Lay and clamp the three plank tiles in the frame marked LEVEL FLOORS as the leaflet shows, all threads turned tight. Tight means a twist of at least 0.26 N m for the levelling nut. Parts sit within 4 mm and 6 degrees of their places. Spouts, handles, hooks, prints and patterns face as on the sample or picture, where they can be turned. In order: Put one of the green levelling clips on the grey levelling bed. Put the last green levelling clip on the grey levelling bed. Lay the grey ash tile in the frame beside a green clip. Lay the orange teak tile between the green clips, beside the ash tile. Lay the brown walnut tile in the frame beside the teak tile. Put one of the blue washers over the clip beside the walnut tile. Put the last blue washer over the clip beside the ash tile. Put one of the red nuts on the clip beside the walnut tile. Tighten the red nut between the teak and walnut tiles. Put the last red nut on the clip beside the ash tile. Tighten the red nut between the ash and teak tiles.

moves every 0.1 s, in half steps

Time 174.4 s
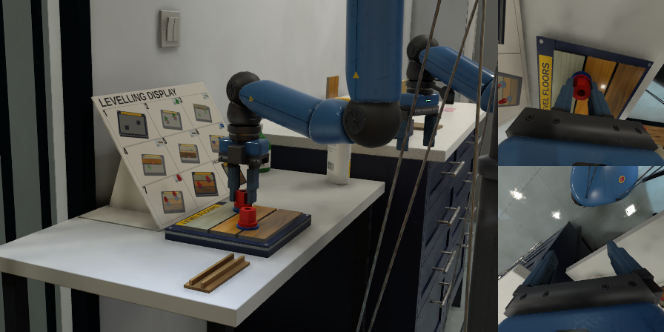C512 R605574631500600500422500438094e648537567 L500594575500600500591500458030e554540516

L500500500500606500500
L500500500500606500500
L500500500500608500500
L500500500501608499500
L500500500500606500500
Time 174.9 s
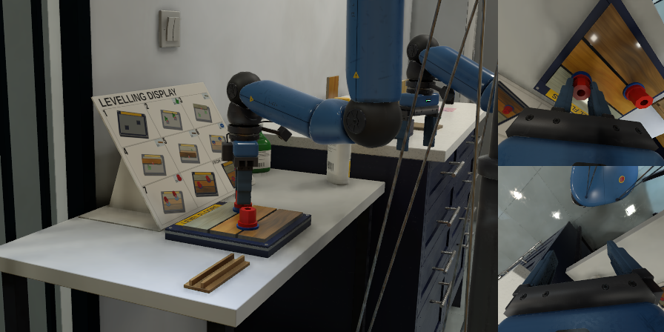C512 R605574631500600500422500438094e648537567 L500594575500600500500500400030e554540516

L501500499500606500500
L501500499500608500500
L501500499500608500500
L500500500500606500500
L500500500499606499500
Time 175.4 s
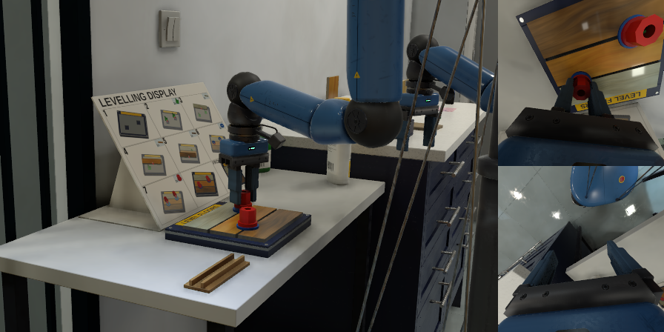C512 R605574631500600500422500438094e648537567 L500594575500600501415500448030e554540516

L500500500499606501500
L501500499499608501500
L501500499500608500500
L500500500500606500500
L499500499500606500500
